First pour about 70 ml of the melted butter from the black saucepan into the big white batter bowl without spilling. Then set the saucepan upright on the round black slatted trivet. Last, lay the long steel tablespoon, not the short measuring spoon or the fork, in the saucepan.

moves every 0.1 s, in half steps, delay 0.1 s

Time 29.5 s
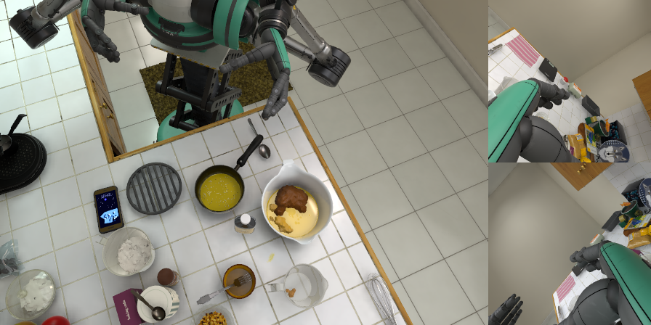C568 R443636380591506458458496409096t515488623i521606624m504606625r487607622l472604602e350694434 L503636344428511431431481569096t515512623i521394624m504394625r487393622l472396602e566697405

hold
R501494502 L501494502
R501484502e497480508 L501484502e497488499
R502470504e494462516 L502470504e496478495
R500458504498500501500e494450520 L500458504e495466498
R499452503e495446518 L500452504e499454503
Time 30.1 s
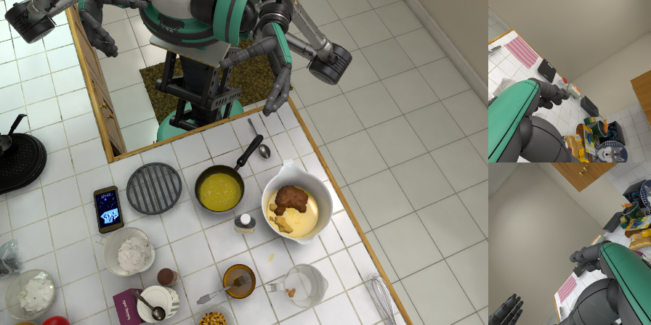C568 R443629381591506458458496409096t515488623i521606624m504606625r487607622l472604602e349687436 L503629344428511431431481569096t515512623i521394624m504394625r487393622l472396602e565692405

R499442503e499440513 L499442503e504440509
R500448500e500444511 L499446498500500500500e503444507
R499456498e500452511 L499454498e501456502
R499460498e499456512 L499460498e497464497
R499456498e500452511 L499456498e497460497
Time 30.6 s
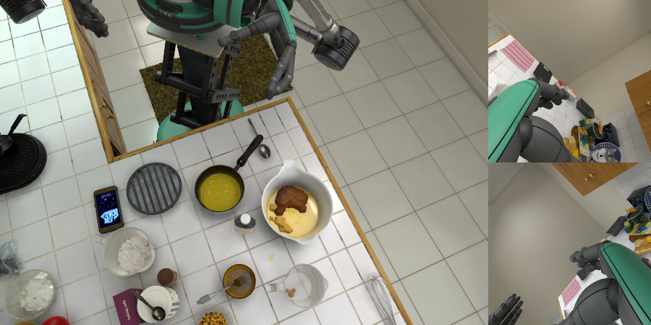C568 R443616381591506458458496409096t515488623i521606624m504606625r487607622l472604602e349672439 L504616344428511431431481569096t515512623i521394624m504394625r487393622l472396602e566677407

R499456498e500452509 L499456498e497460497
R500458500e499456507 L497458499e496464495
R500464500e499460507 L497462499e492468492
R499462498e499458507 L499462498e492468491
R499462498e500460504 L499464498e489470490
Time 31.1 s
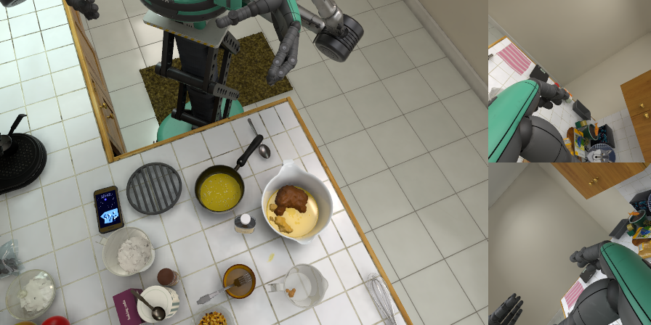C568 R443604380591506458458496409096t515488623i521606624m504606625r487607622l472604602e349660441 L503604344428510431430481569096t515512623i521394624m504394625r487393622l472396602e564667405

R499464498e500462504 L499466498e485476485
R497468499e497464508 L500468500e481480482
R497482499502500499500e496474506 L498478501e481490482
Re497490503 Le485502487
hold
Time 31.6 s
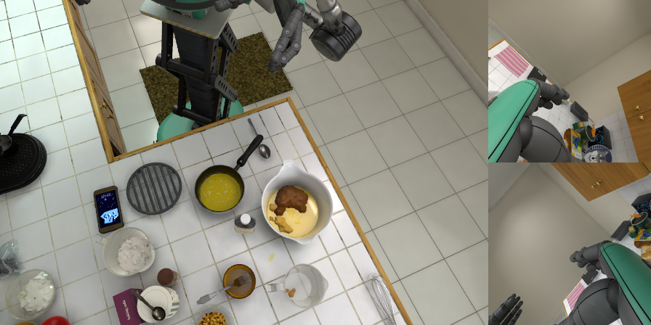C568 R443599380591506458458497409096t515488623i521606624m504606625r487607622l472604602e348653443 L503598344428511431431481569096t515512623i521394624m504394625r487393622l472396602e560663401

hold
hold
hold
R501496502 L501508502502500499500r500501500
L501524502505500496500t500498501i500502501m500502500r500502500l500501501
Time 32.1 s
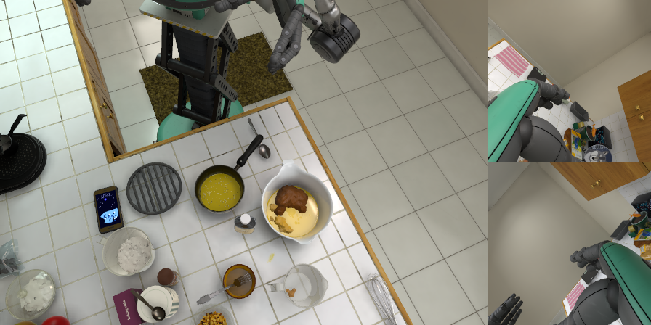C568 R443599380591506458458497409096t515488623i521606624m504606625r487607622l472604602e348653443 L503599344428511431430481569096t515512623i521394624m504394625r487393622l472396602e560664401

L502548504508500492500t500493502i500503501r500502500
L502568505509500492500t500498501i500502501m500502500r500502500
L503586503511500491500t500495501i500504501m500502500r500503500l500502501
L506596499514500487500t500487502i500509502m500504500r500505500l500504502
L508600494515500485500t500497500i500502500m500505500l500501501
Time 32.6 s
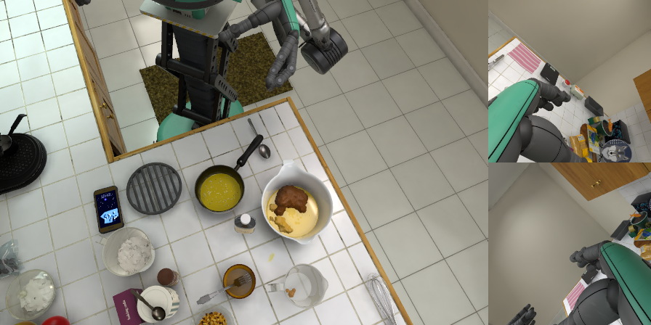C568 R443599380591506458458497409096t515488623i521606624m504606625r487607622l472604602e348653443 L505619344430523433429481567088t515504625i521404627m504398625r488398622l472399604e555681403

L509600490515500485500t500500499i500497498m500505500r500504500
L511602484515500485500t500503499i500494498m500504500r500503500l501500500
L512602482515498485500i500495498m500505500r500504500l500502501
L511600480514498487500t500499499i500495498l500502501
L509600481514500487500t500497500i500498498m500504500r500504500l500503502e496546554
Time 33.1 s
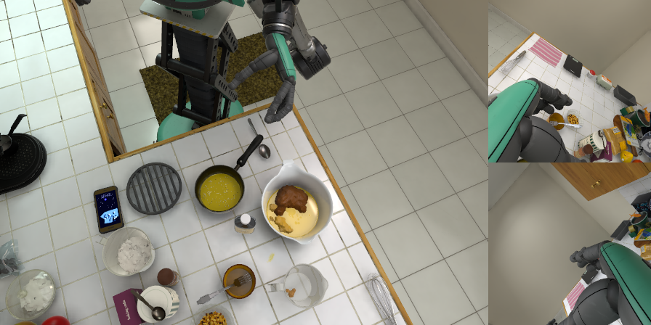C568 R443599380591506458458497409096t515488623i521606624m504606625r487607622l472604602e348653443 L508650340435542437426481564082t515502625i521405627m504406625r488405622l472401605e551699414

L509602485514500487500i500491498m500501500r500502500l500505502e499540557
L506602489514500487500t500489501i500499500m500504500r500502500l500505502e498536560
L504604494512498488500t500499500i500499499m500502500r500502500l500501501e494534562
L504602498512498488500t500498499i500508499m500504500r500505500l500502501e495528563
L502604505512500488500t500500499i500506499e496526565
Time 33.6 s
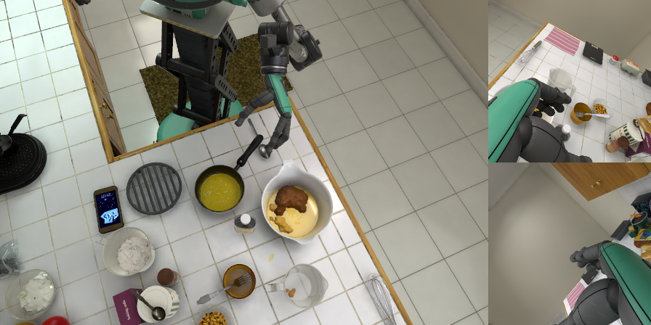C568 R443599380591506458458497409096t515488623i521606624m504606625r487607622l472604602e348653443 L510676338440555442424482562075t515497625i520404627m504409625r488409621l472407608e549709431

L500604511512500488500t500497499i501505498m500504500r500505500l500503501e496520565
L499604518512500488500t500498500i501503500m500501500r500502500l500502501e497516567
L499600522512500488500t500487500i500503501m500504500r500503500l500503500e499510566
L498600529512498488500t500497500i500502500m500502500e498506564
L498598536512498488500t500497500i500506499m500505500r500505500l500503500e498502564
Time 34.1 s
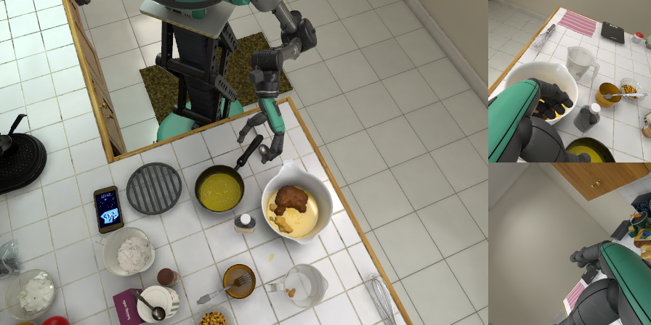C568 R443599380591506458458496409096t515488623i521606624m504606625r487607622l472604602e348652443 L510705343447568449422484560060t515488624i521411626m504414625r488414621l473414610e548712449

L496596541512500488500t500496500i500499500m500502500r500502500l499500499e498500564
L496592545512500488500t501483498i500504500m500505499r500502500l499499499e498496560
L496588545510500489500t500499500i500504500m500503500r500502500l499497498e497494558
L497582543509500492500i500503499l499496498e494492555
L497572534507500495500t499507501m500500501l499496498e492492547
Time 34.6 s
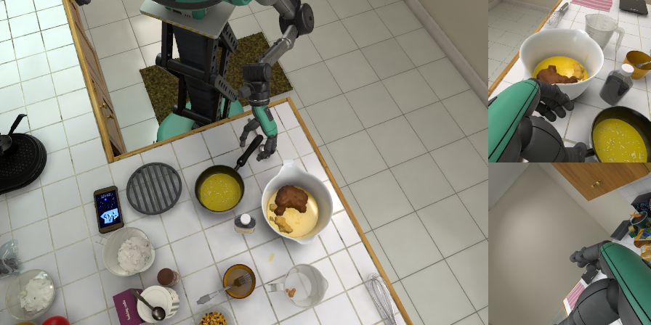C568 R443599380591506458458496409096t515488623i521606624m504606625r487607622l472604602e348653443 L509731356455578456420486558052t515485624i521417625m504419625r488418622l473418611e547711465

L499558527t499503500i500503500l499499498e492492536
L497540519l499498499
L498524510t500501500l500500498
L500512504
Ll500500499
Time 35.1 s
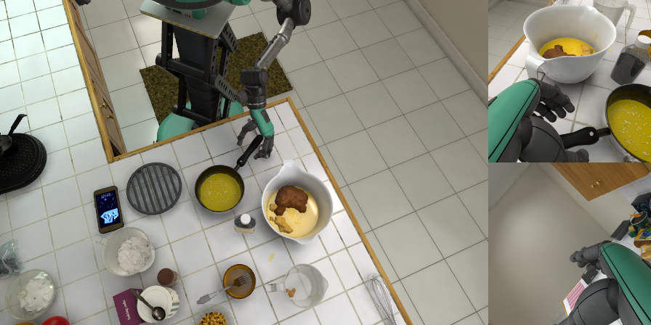C568 R443599380591506458458497409096t515488623i521606624m504606625r487607622l472604602e348653443 L509740359455578457420486558052t515487624i521420625m504419626r488418622l473417609e545710472

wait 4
L499498498
hold
hold
hold
L497506499t500497500i500502500m500501500r500502500l500501500
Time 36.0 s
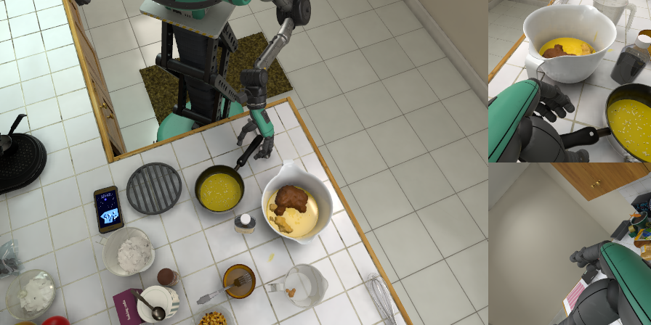C568 R443599380591506458458497409096t515488623i521606624m504606625r487607622l472604602e348653443 L509740359455578457420486558052t515487624i521420625m504419626r488419622l473417609e545710471

L492514497499502498500t501491499i500505500m500503499r500504500l500503500
L489524494t500498500i500501500m500501500
L486534493500504500500t501488498i500507499m500505499r500504500l500504500
L490536493t499500500i500502500m500502500r500502500
L494536496t500497500i500503500r500503500l500503500e497504497
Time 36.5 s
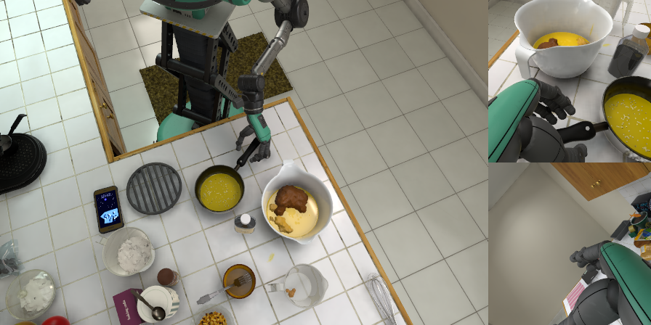C568 R443599380591506458458497409096t515488623i521606624m504606625r487607622l472604602e348653443 L506746357454578458421486560037t516477623i521426625m504423625r488424622l473422609e544712471

L497534497t501488498i500507499m500504499
L497530499t500502500i500500501m500501500r500502500l500502500
L497522499t500497500i500503500m500502500
L497514499t499507502i500497501m500501501
Li500499500
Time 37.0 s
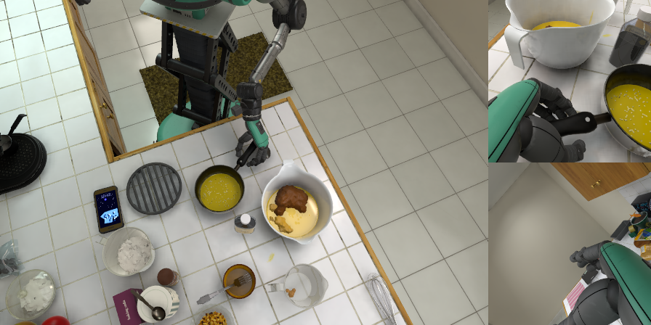C568 R443599380591506458458497409096t515488623i521606624m504606625r487607622l472604602e348653443 L506754357454578458421486560033t516475624i521429625m504426625r488426622l473424609e542713470

L500502500i500498500
Lt500497500i500504500m500503500r500503500l500504500
Lt500494500i500506500m500505500r500505500l500506500
Lt500494500i500506500m500505500r500505500l500506500
Lt500495500i500506500m500505500r500505500l500505500
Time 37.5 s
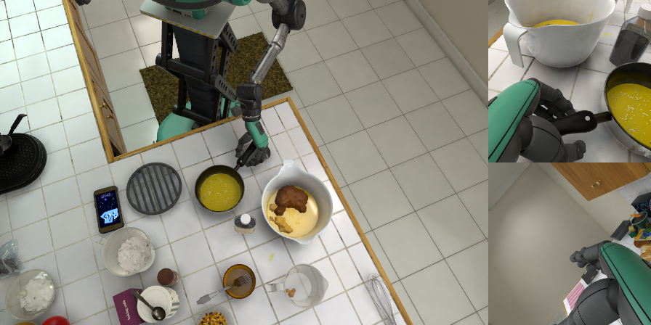C568 R443599380591506458458497409096t515488623i521606624m504606625r487607622l472604602e348653443 L506754357454578457421486560026t515473625i521433626m504431625r488430622l472430609e542713470

Lt500495500i500506500m500505500r500505500l500505500
Lt500495500i500506500m500505500r500505500l500505500
Lt500495500i500506500m500505500r500505500l500505500
Lt500495500i500506500m500505500r500505500l500504500
Lt500495500i500507500m500505500r500505500l500504500
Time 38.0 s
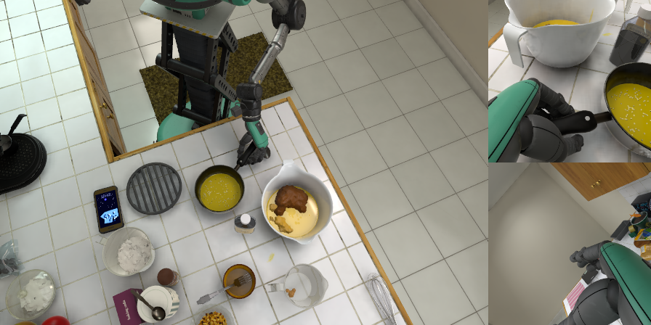C568 R443599380591506458458497409096t515488623i521606624m504606625r487607622l472604602e348653443 L506754357454578458421486560011t515466625i521442626m504439626r488438622l472437609e542713470

Lt500494500i500501500m500506500r500505500l500504500
Lt500499500i500500499m500506500r500505500l500504500
Lt500500499m500506500r500505500l500504500
Lt500498499i500503499m500503500r500506500l500505500
Lt501481494i499511497m500503498r500506500l500506500
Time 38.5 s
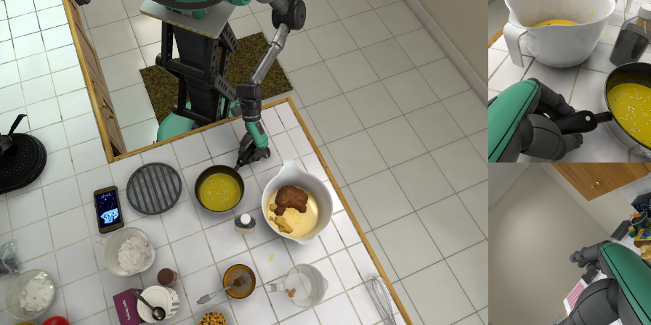C568 R443599380591506458458497409096t515488623i521606624m504606625r487607622l472604602e348653443 L506754357454578458421486560005t515464625i521442626m504447626r488447622l472444609e542713470

Lt504467486i499519493m500506496
Lt506460477i498525488m500508494
Lt505464479i498526487l501502499
L500496500t504467481m500504498
Lt503470483i498525488l501502500
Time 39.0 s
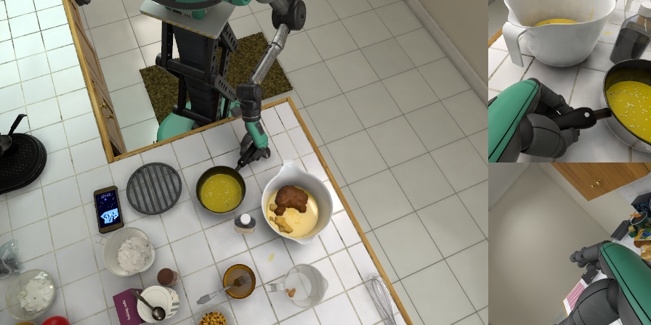C568 R443599380591506458458497409096t515488623i521606624m504606625r487607622l472604602e348653443 L506754357455579458421486560000t516455622i520444625m504453621r488451622l472449608e542713470

L500490500l501500500
L500484500
L500472500l500501500
L500462500
L501454502e510492498
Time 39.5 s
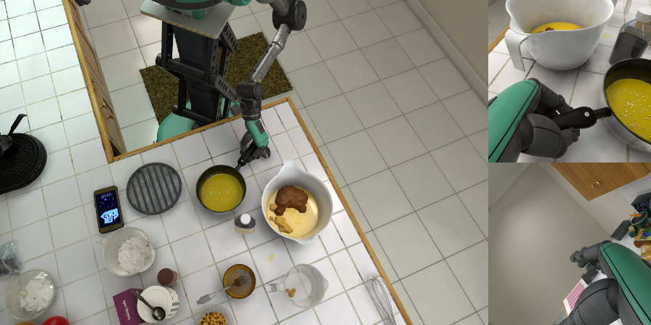C568 R443599380591506458458497409096t515488623i521606624m504606625r487607622l472604602e348653443 L506748357455579459421486559000t517455622i521444625m504454621r488451622l472450609e543713469

L501456502e512492497
L500468500
L500480500
L500488500
L500494500495500502500
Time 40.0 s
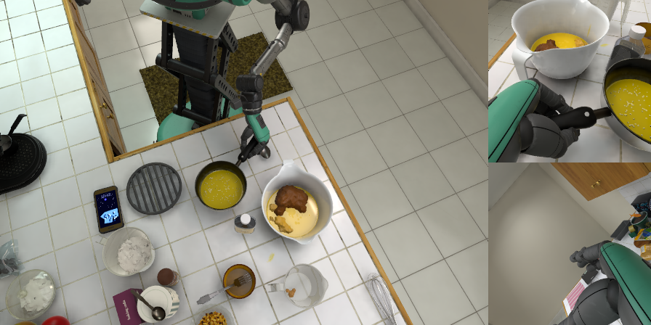C568 R443599380591506458458497409096t515488623i521606624m504606625r487607622l472604602e348653443 L506743357455579459421486560000t517455622i521444625m504454621r488451622l472450609e544712468

hold
Lt502471484l501500500
hold
hold
L499490498
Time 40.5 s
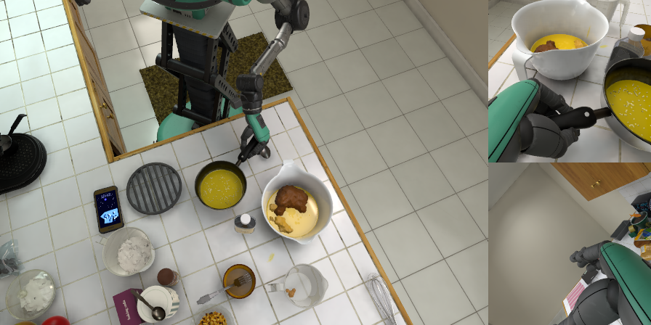C568 R443599380591506458458497409096t515488623i521606624m504606625r487607622l472604602e348653443 L506743357455579458421486560000t517455622i521444625m504454621r488451622l472450609e544712469

L498482496
L497468493
L494454487
L493440484e505502463
L496430480496498502500t501471485l501501499
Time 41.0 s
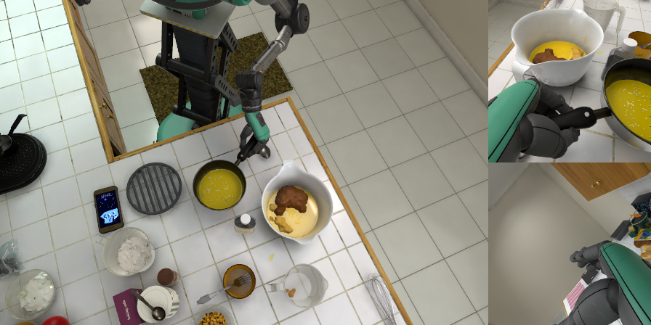C568 R443599380591506458458497409096t515488623i521606624m504606625r487607622l472604602e348653443 L505734354455579458421487560000t517455622i521444625m504454621r488451622l472450609e545713463

L506426480496496502500
L520430480496492502500
L535440485496488500500
L550452489495484498500e506494480
L561464495493480494500
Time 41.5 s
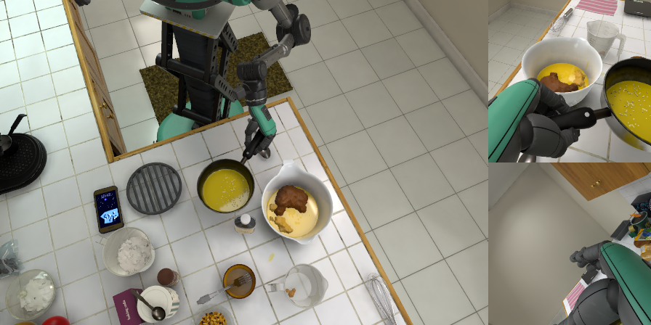C568 R443599380591506458458497409096t515488623i521606624m504606625r487607622l472604602e348653443 L512718349460579454416488552000t516455622i521444625m504454621r488451622l473451608e546714453

L570474500492476492500
L574482505492476491500
L572484505490476487500
L567486508491478484500e512488517
L562488508491480484500i498525488m501501499l499500500e513486514
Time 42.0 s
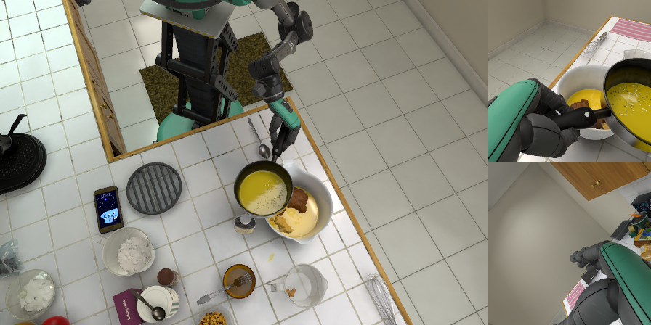C568 R443599380591506458458497409096t515488623i521606624m504606625r487607622l472604602e348653443 L533713350483580443405502532000t516455622i521444625m504454621r488451622l473451608e548713456

L560492506490482483500
L558494503491482480500
L556496499490484478500
L555498496490486478500
L556502493492488477500e512486503
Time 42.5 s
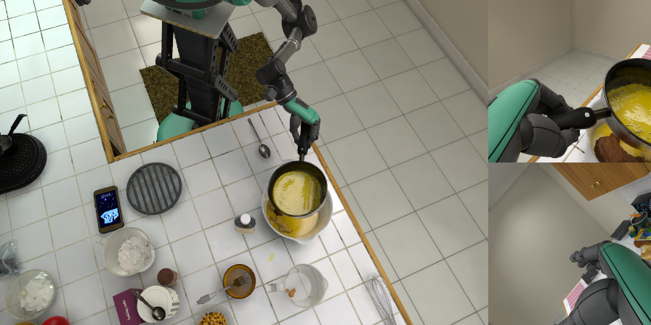C568 R443599380591506458458497409096t515488623i521606624m504606625r487607622l472604602e348653443 L548712349504578438404520519000t516456622i521444625m505453621r488451622l472450608e550711459

L554504489494488476500t500472485e517486499
L552504488493490479500
L546504491494492481500
L538500492493494484500
L528500494494494487500
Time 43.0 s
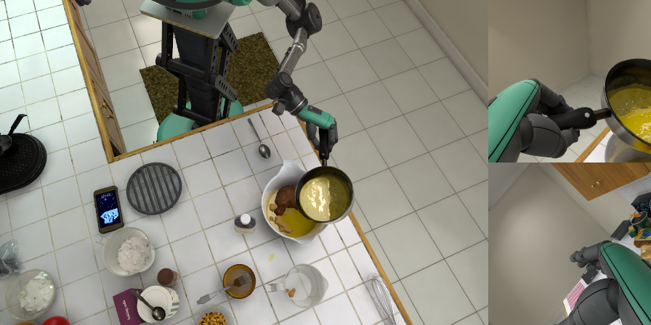C568 R443599380591506458458497409096t515488623i521606624m504606625r487607622l472604602e348653443 L563714346524574437408538510000t516456622i521445625m505454621r488451622l472450608e553708458

L519498498494496492500
L511498500495498493500
Le506494499
hold
hold
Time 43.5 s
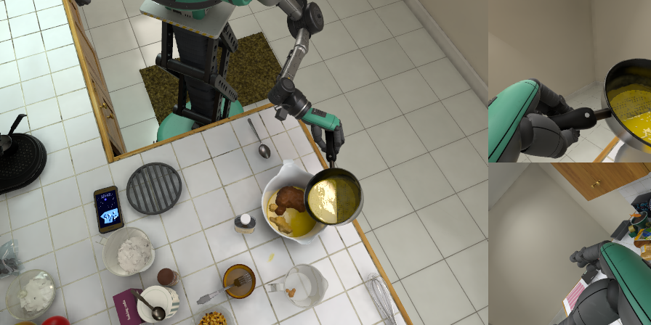C568 R443599380591506458458497409096t515488623i521606624m504606625r487607622l472604602e348653443 L566715346529572437410543508000t516456622i521445625m505454621r488451622l472450608e554707458

hold
L501496502495500498500
hold
Lt500472485l501501500
hold
